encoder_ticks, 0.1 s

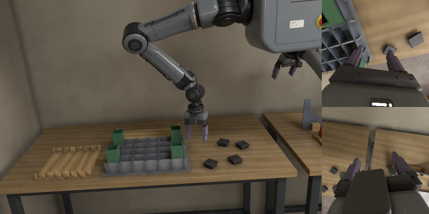R joints -14 -7 3 132 -23 -93 8, 408 -210 290, 43 4 -90, 15 -99 2, 94. L joints 58 71 -123 124 -34 -40 -92, 175 327 117, 0 1 -100, -59 -80 -1, 68. Torso joints 690. Base. Camera -1074 648 742, 93 -13 -34, -16 -98 -8
1889,1966,2086,3552,1782,994,2140,94,2707,2861,646,3459,1657,1595,1004,68,690,0,0,2048

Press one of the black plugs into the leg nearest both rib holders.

1888,1967,2085,3552,1782,996,2141,94,2616,2831,641,3461,1756,1530,871,68,690,0,0,2048
